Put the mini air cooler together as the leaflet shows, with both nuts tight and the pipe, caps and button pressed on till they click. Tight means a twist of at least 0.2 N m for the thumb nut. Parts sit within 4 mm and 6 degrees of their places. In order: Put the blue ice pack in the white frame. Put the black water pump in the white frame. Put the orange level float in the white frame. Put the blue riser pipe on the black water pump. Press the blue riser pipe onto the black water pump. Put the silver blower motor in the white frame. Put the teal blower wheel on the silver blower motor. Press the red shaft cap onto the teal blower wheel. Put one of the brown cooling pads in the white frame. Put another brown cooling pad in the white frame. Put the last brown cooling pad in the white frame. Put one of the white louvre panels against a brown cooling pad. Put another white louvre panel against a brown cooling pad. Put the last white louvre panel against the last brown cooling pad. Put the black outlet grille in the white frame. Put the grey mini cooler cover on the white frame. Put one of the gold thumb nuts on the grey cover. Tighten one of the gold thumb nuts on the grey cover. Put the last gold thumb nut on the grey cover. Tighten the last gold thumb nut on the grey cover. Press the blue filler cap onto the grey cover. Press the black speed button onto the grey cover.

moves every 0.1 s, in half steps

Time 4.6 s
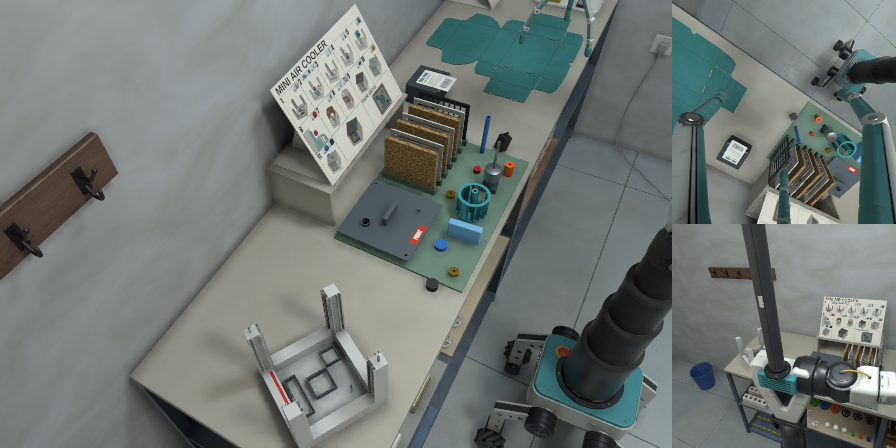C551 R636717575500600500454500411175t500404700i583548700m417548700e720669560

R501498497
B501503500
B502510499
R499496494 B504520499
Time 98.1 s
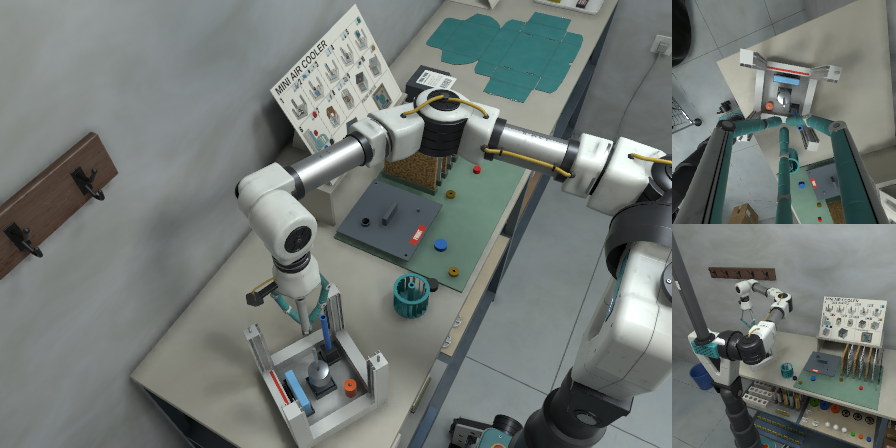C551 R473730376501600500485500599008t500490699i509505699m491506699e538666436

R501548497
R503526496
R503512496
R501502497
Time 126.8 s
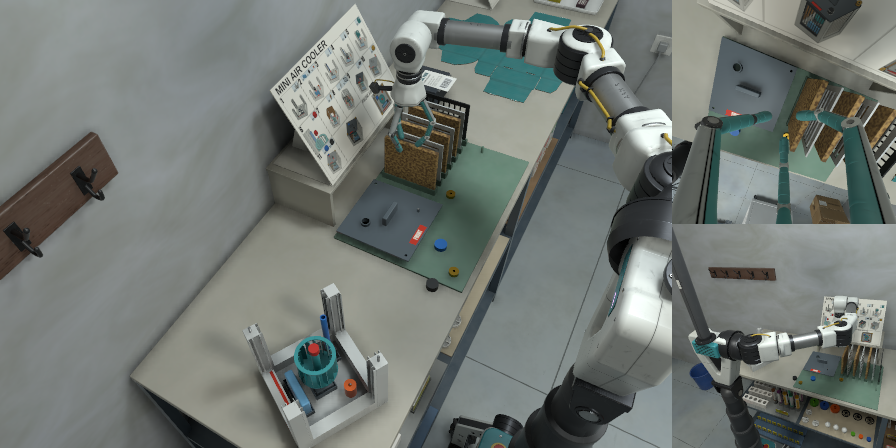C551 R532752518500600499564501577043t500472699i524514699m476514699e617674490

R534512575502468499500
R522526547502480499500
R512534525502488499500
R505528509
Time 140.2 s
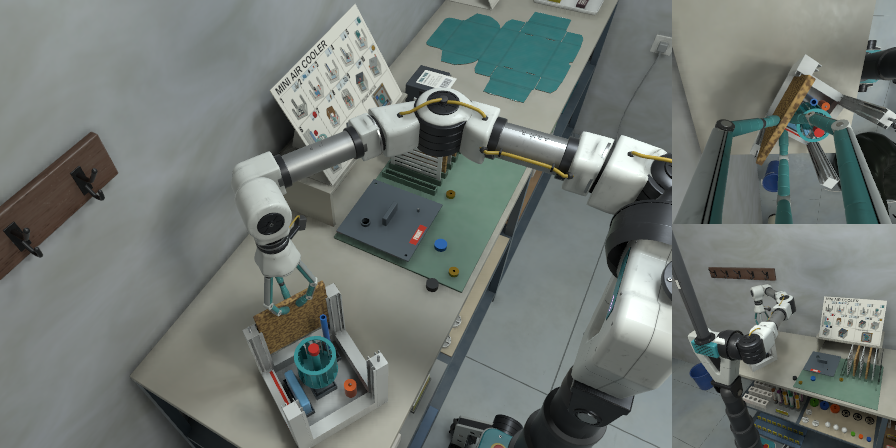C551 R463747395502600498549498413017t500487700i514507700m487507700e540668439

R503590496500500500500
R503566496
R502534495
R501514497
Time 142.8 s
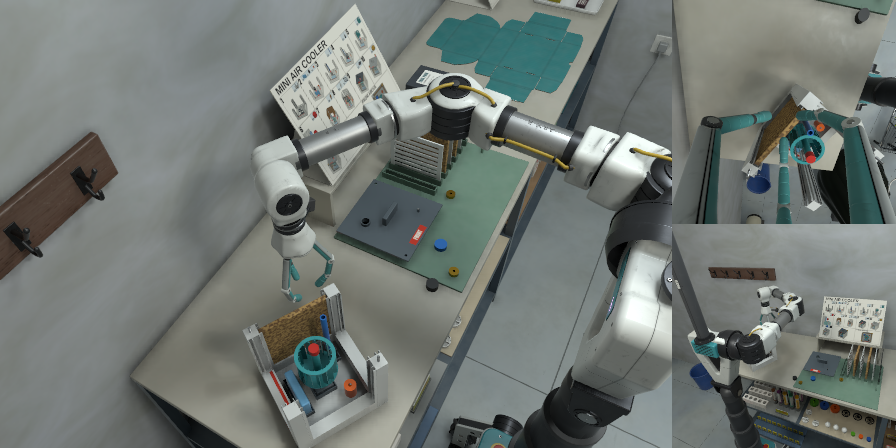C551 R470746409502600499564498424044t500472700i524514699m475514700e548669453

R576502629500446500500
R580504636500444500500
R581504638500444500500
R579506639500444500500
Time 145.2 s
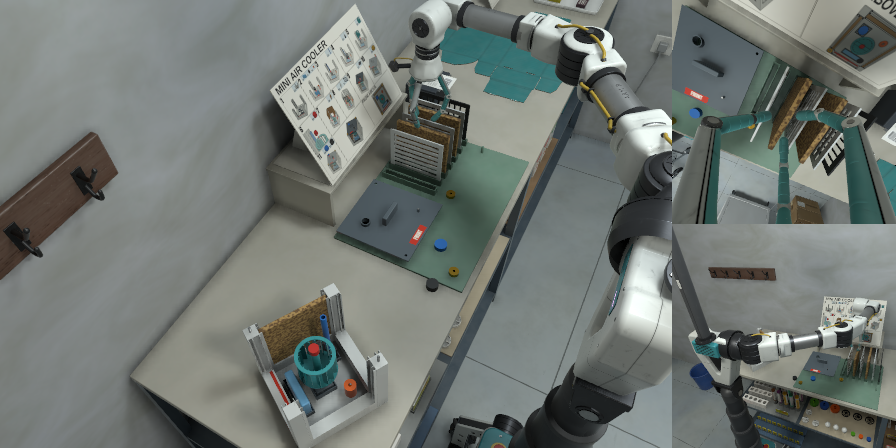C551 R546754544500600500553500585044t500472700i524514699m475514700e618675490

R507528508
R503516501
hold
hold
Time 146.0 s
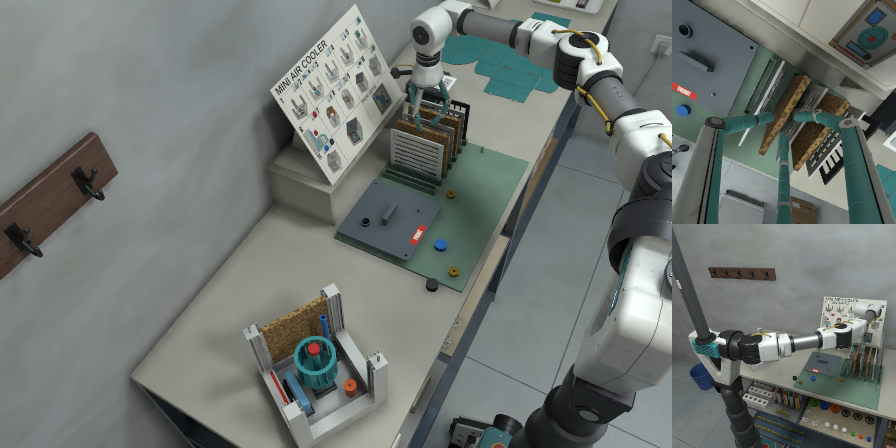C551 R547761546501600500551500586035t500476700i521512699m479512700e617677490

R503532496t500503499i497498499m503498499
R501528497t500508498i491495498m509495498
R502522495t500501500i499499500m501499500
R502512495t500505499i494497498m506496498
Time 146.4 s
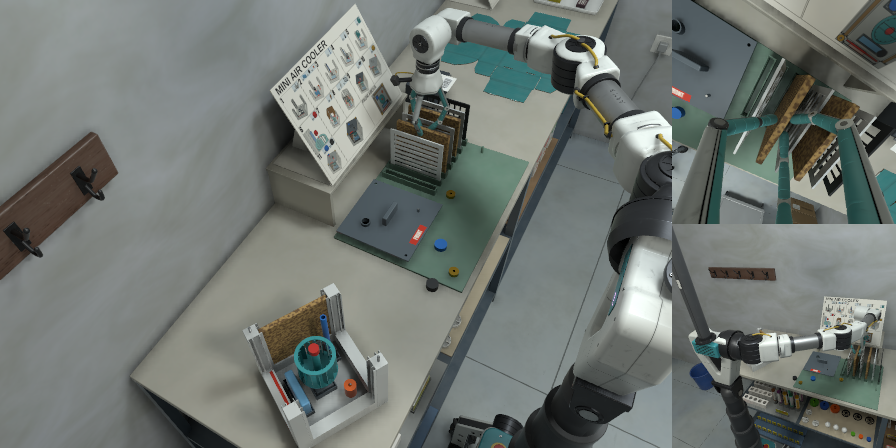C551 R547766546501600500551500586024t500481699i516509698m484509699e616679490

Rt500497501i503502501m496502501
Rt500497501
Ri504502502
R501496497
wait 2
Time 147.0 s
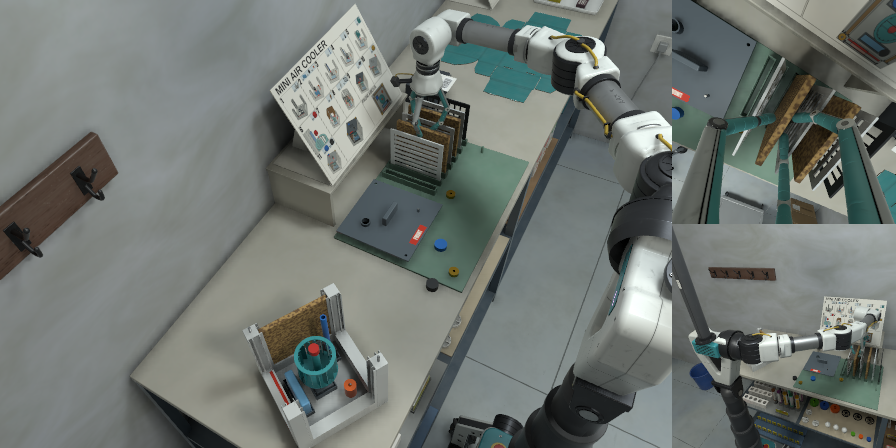C551 R547767546500600500551500586030t500479700i518511700m482511699e616680490

Rt500504501i495497500m505497501
hold
Rt500505500m504498500
Rt500507499
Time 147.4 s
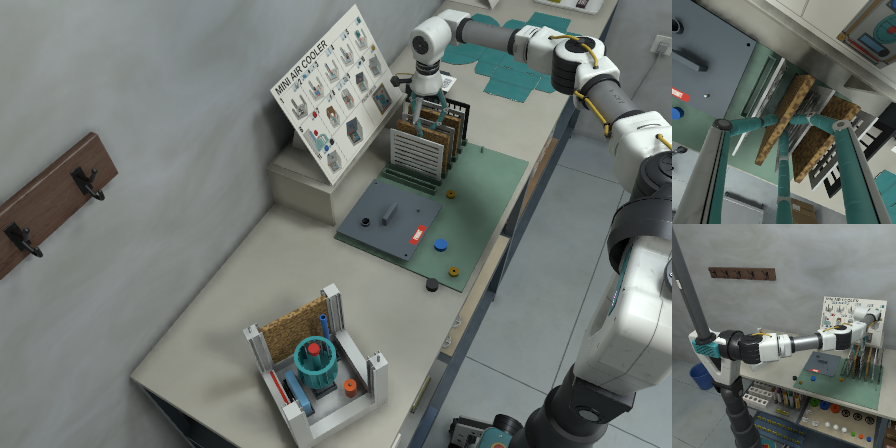C551 R547767546500600500551500586019t500484700i514508700m486508700e616680490

hold
Rt500506499
Rt500507499i500498500m501498500
Rt500507498i500497499m501496499
Rt500507498i499495499m502495499
Rt500508497i499494498m502493498
Ri499492498m502492498
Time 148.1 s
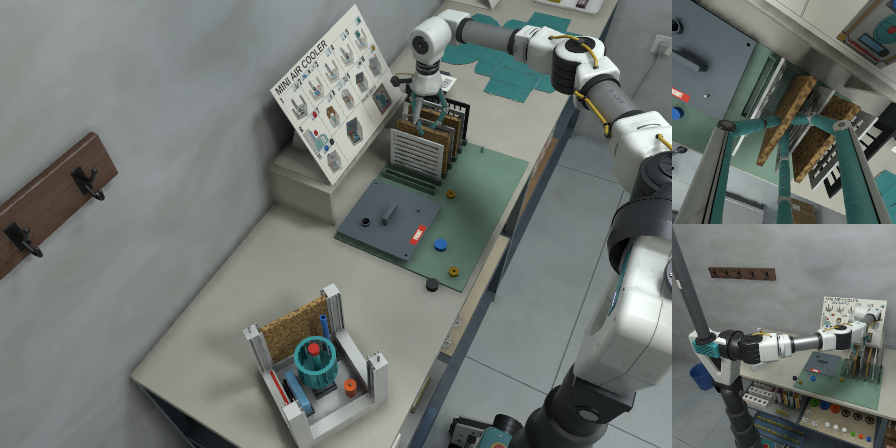C551 R547767546500600500551500586017t500488700i514509700m487509700e616680490

Ri498492498
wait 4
R502494495
hold
hold
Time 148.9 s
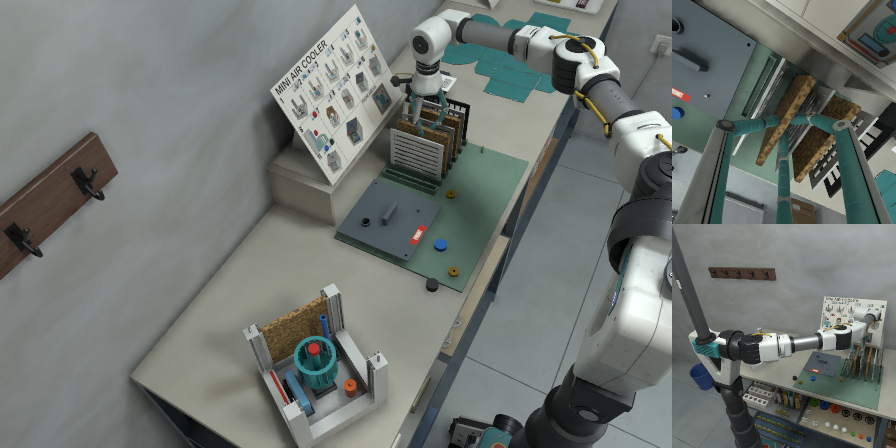C551 R547766546500600500551500586016t500487700i514508699m487508699e617680490

hold
R501474497e491488500
R501448497
R500414496
R502392495
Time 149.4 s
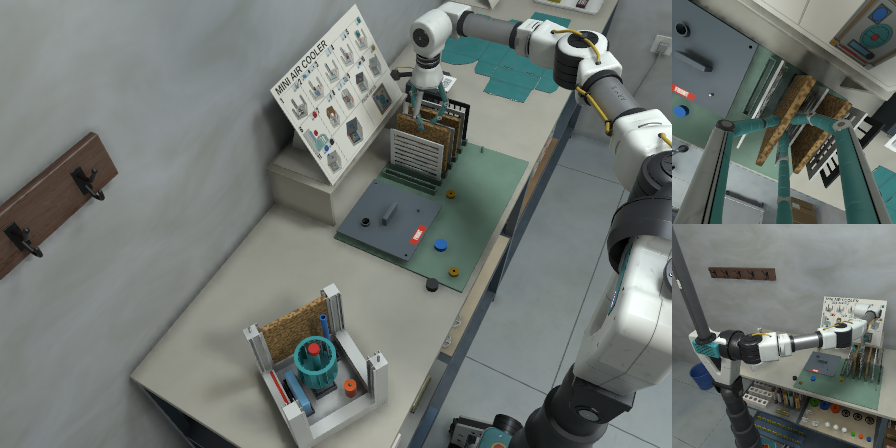C551 R547762546500600500551500586016t500487700i514508699m487508699e617676490

R502374495500498500500
R500362491
R494362476500496500500
R487372457499494498500
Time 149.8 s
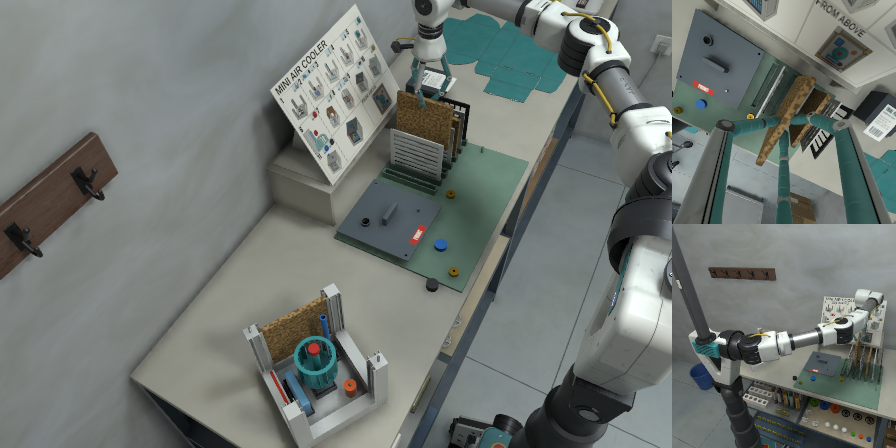C551 R546738545500600500550500586016t500487700i514508699m487508699e619668490

R480396431499490498500
R471418406499486498500
R462444382499482498500
R457462364499480498500e502488499
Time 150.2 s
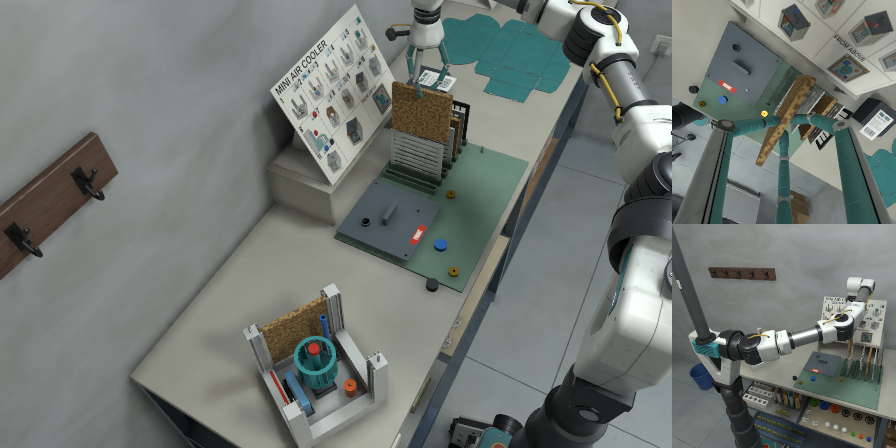C551 R543724534500600500545500589016t500487700i514508699m487508699e621663490

R454476350499478498500e499490498
R450480343499476498500
R450480338499476498500
R449478336498476496500
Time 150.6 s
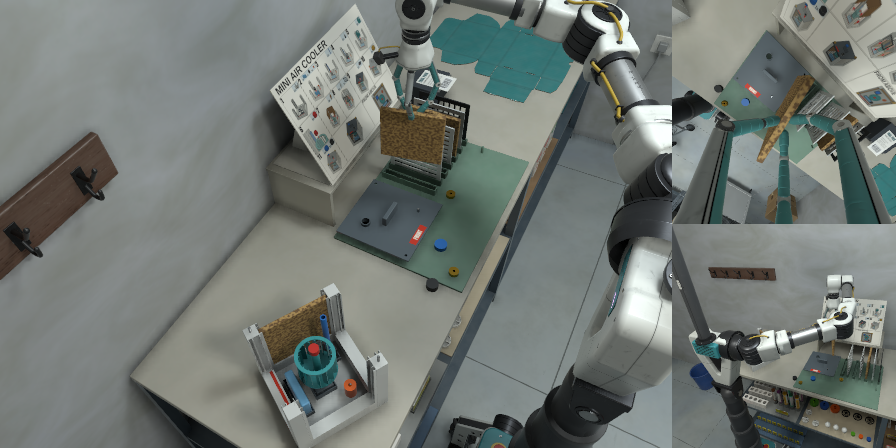C551 R533719506501600501531499595016t500487700i513507699m487508699e619661490

R449478336498476496500
R447478337498474496500e442484491
R448480339499474498500
R450478338497474499500
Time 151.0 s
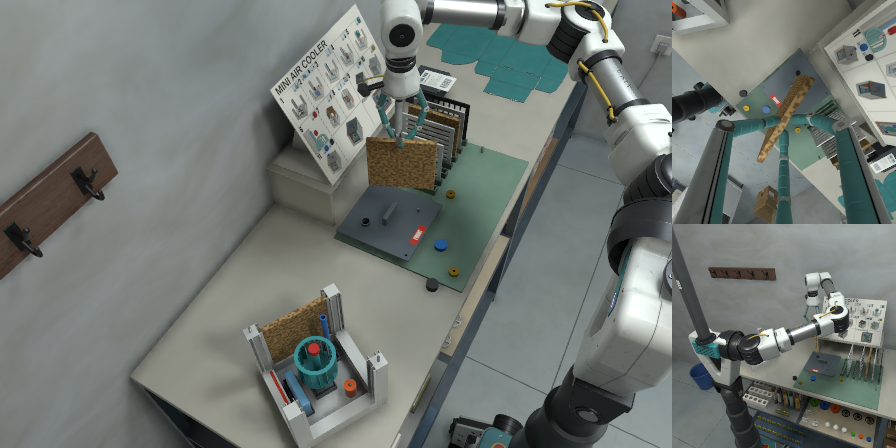C551 R525716482503600501518498598016t500487700i513507699m487508699e609658488

R450480338497476499500
R449480336496476497500
R447480337498476496500e403480465
R449478336498474496500e401476457
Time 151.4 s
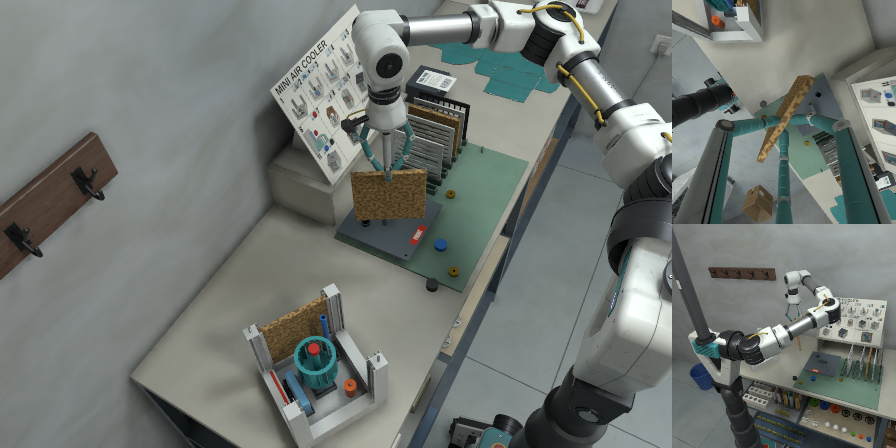C551 R515713451504600501502499600016t500487700i513507699m487508699e593655483

R450478338499474498500e399476449
R450480338497474499500e396480441
R450478338497476499500
R450480338497476499500
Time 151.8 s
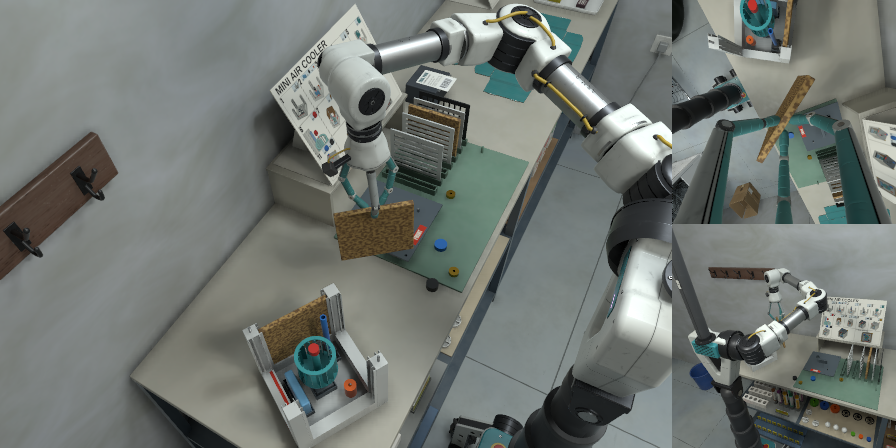C551 R506710424505600501486500599016t500487700i513507699m487508699e574651473

R450480338499476498500
R450480338497476499500
R450478338497474499500
R450478338497474499500
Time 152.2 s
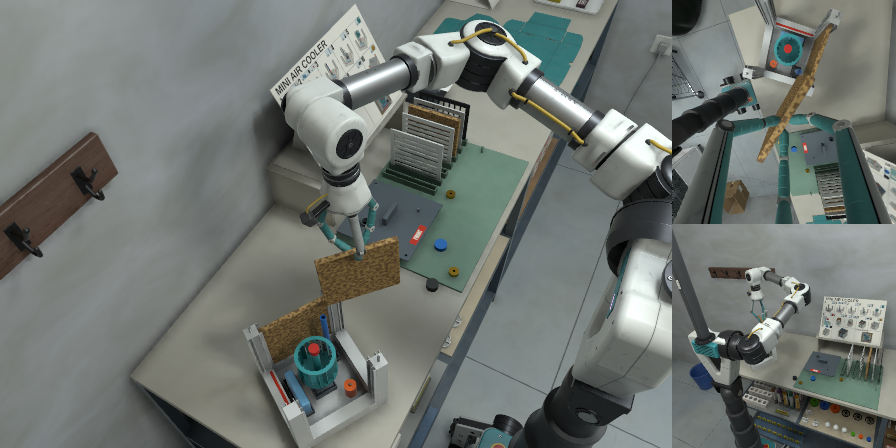C551 R497706396507600501472501596016t500487700i513507699m487508699e555648456

R450480338499474498500
R450480343499476498500e427484371
R457484359498480501500e442486383
R465486382498482501500
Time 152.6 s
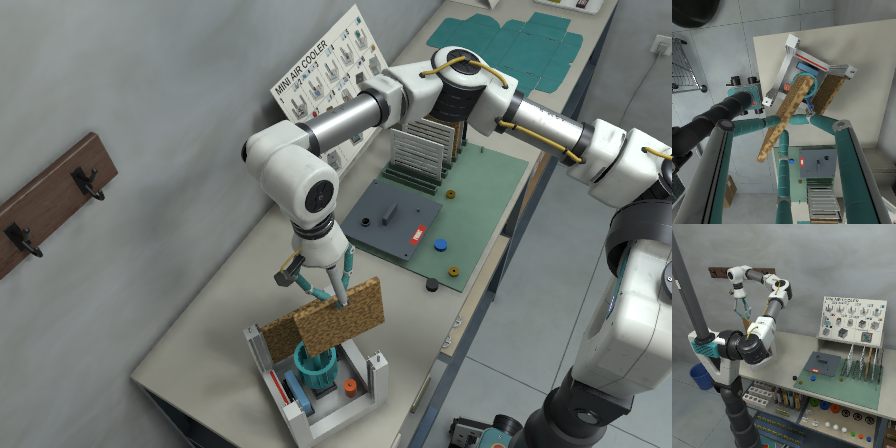C551 R488703370508600502458502591016t500487700i513507699m487508699e541645433

R474500412498486501500
R479514434498490501500
R488538458498494501500
R495554478
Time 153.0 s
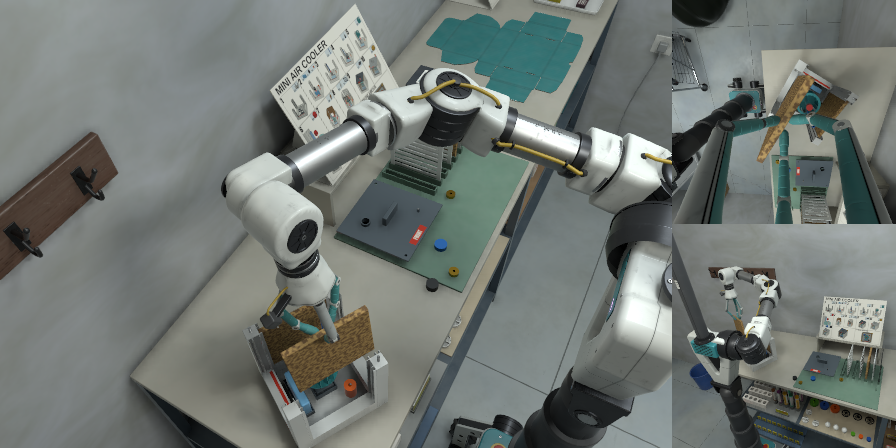C551 R484705357508600501452503588016t500487700i513507699m487508699e536646422

R501554493
R502544499
R502524499
R504512498
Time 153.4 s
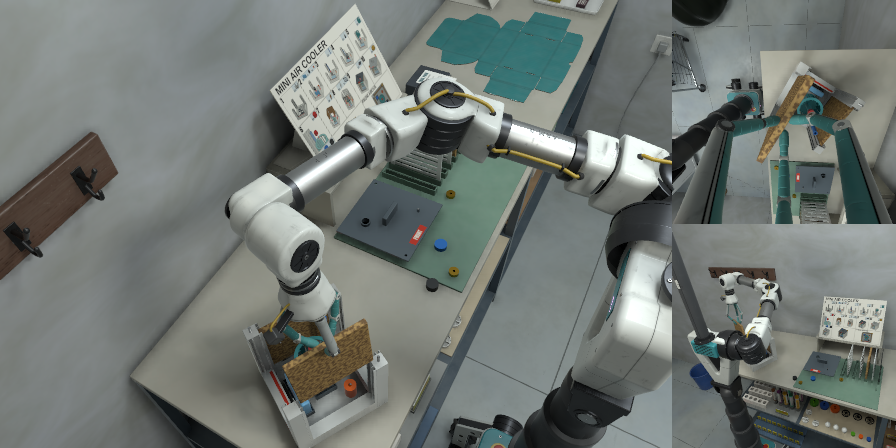C551 R483714356508600501452503587016t500487700i513507699m487508699e535650423

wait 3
R501498497
hold
R501500497
hold
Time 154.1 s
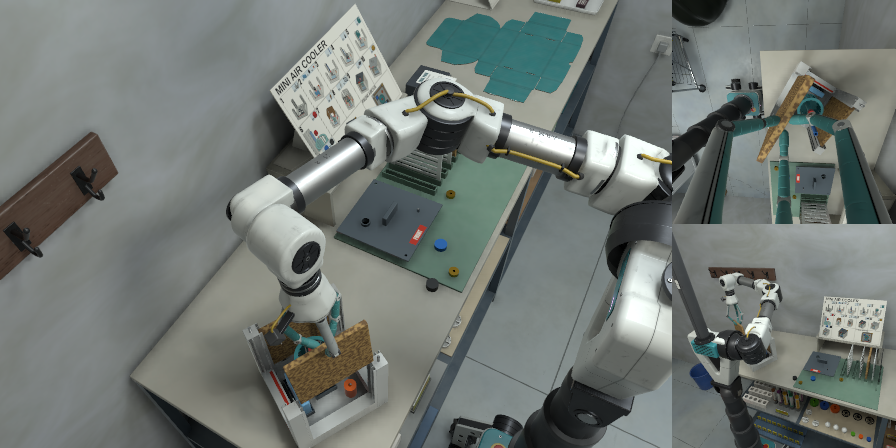C551 R483714356508600501452503587016t500487700i513507699m487508699e535651423

hold
hold
R501500497502500499500
R501500497503500496500
R500500496503500494500
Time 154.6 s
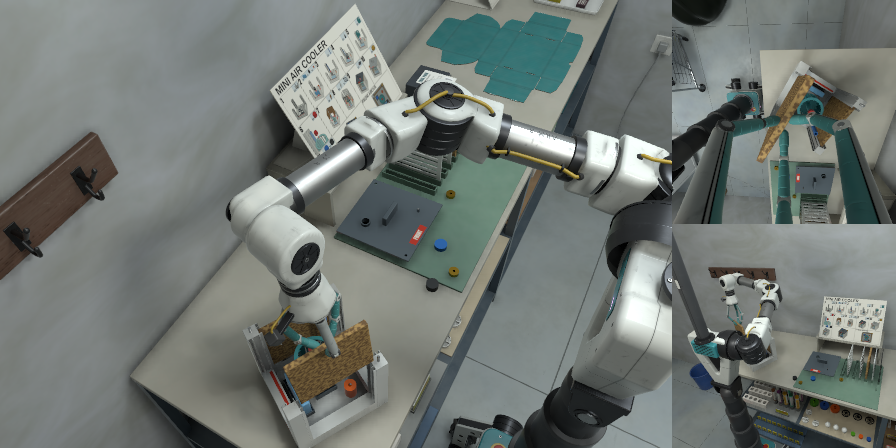C551 R483714356508600501452503587016t500487700i513507699m487508699e535651422

R500500496505500493500
R498500496505502493500
R498502496503502494500
R499500498503502494500
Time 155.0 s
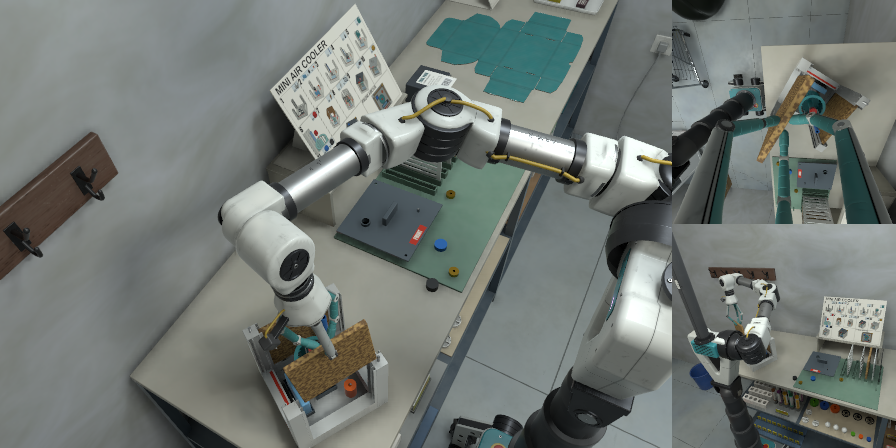C551 R483715356513599504453503588016t500487700i513507699m487508699e534651419

hold
R501500497503500496500
hold
hold
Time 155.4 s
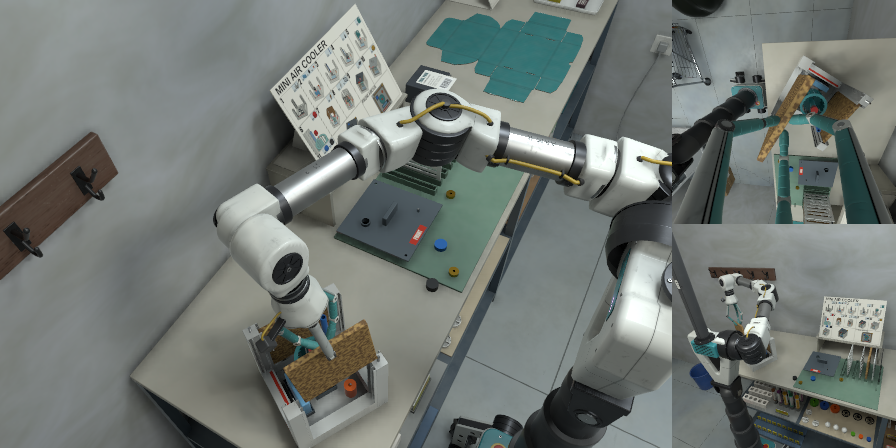C551 R483715356515599505453503588016t500487700i513507699m487508699e533652417

hold
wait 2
R505502497502500499500
R506506499501498497500
R506510499
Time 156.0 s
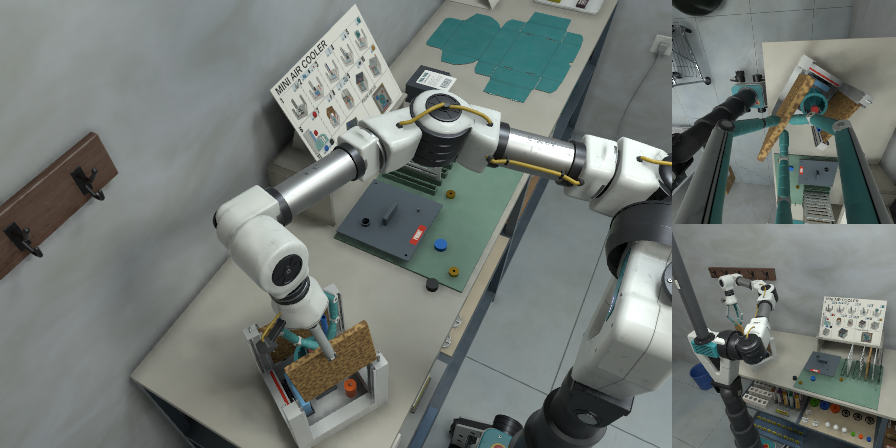C551 R484716356516599505453503588016t500487700i513507699m487508699e533652417

R504512498
R500510496
R496506493
R491502491
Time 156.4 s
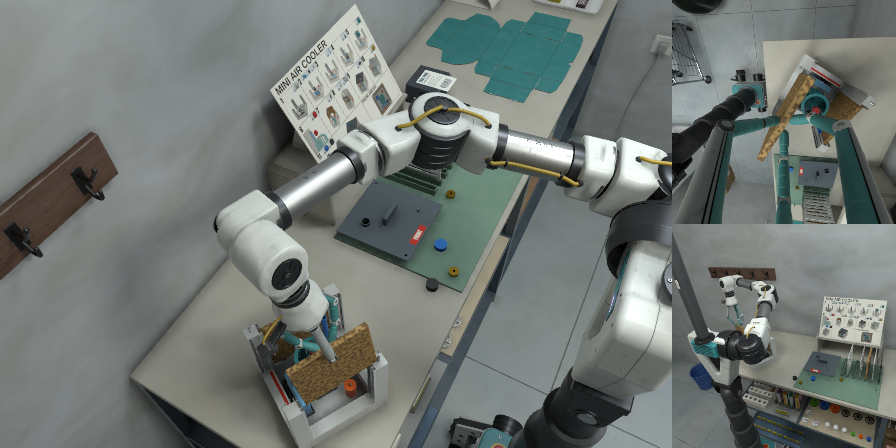C551 R483718356517598505452503588016t500487700i513507699m487508699e533653417

R488500491
R491500491
R493500492
hold
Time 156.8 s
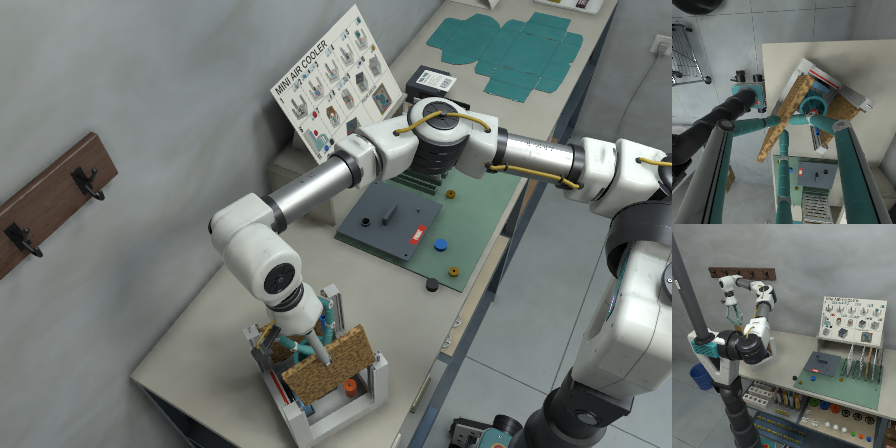C551 R481718355517598505452504588016t500487700i513507699m487508699e532654414

R501498497
hold
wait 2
R504504500499502503500
R508508502498502505500
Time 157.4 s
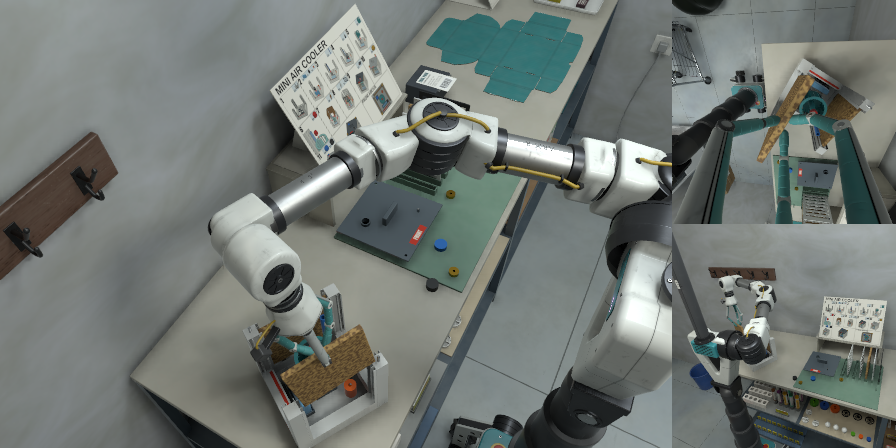C551 R481718355517598505452503588016t500487700i513507699m487508699e532654415

R515512506495502507500
R517512506495500507500
R514508504497500506500
R510506501
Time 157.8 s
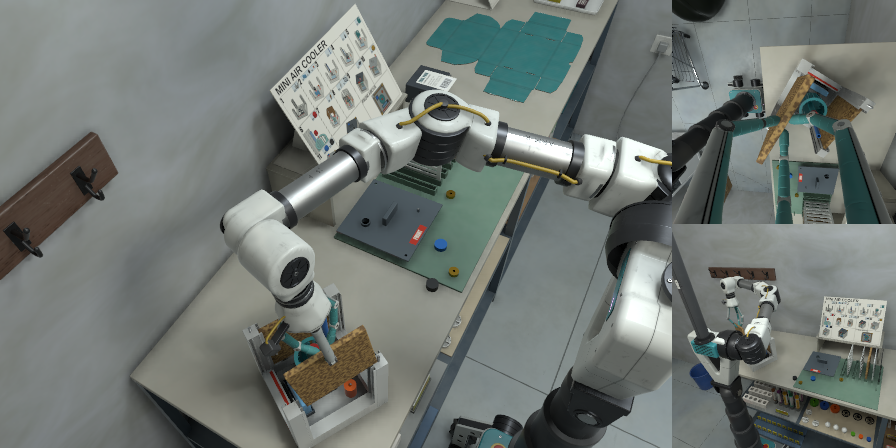C551 R483720356512599503453504588015t500487700i513507699m488507699e534654420

hold
hold
hold
R507490501
R512478505
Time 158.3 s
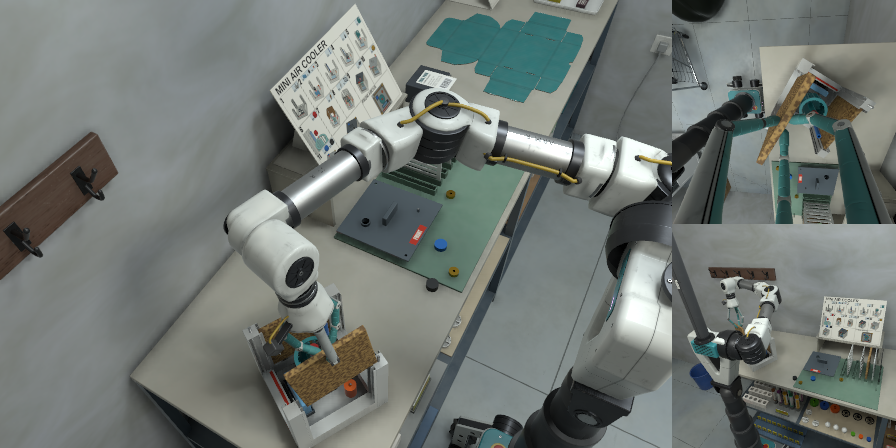C551 R484720356512599502453503588015t500487700i513507699m488507699e534654421

R512472505
R511472503
R506482499
R504490498
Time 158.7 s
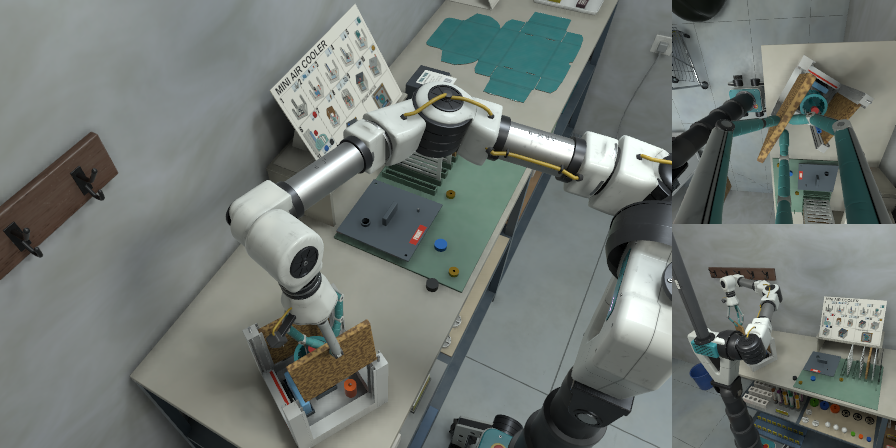C551 R485716357511599503453503588015t500487700i513507699m488507699e535652423

hold
hold
R499496494
R498498492
R498504492
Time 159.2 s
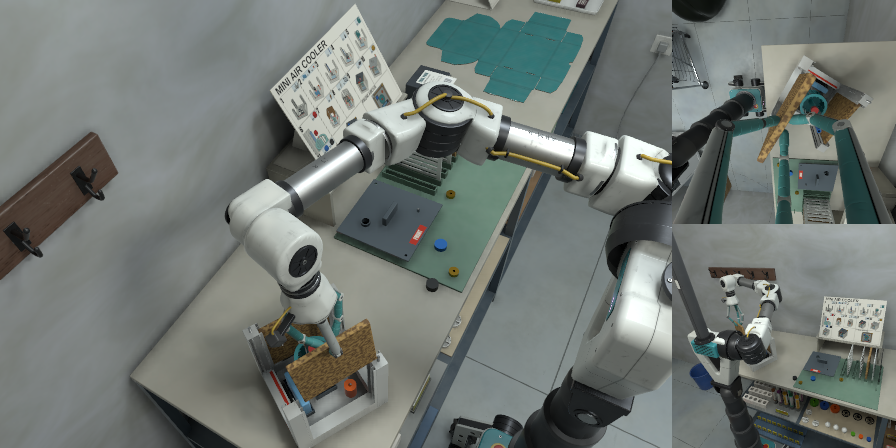C551 R485716357512599503453503588015t500487700i513507699m488507699e535652422

R499510494
R497510495
R493506492
R490502490
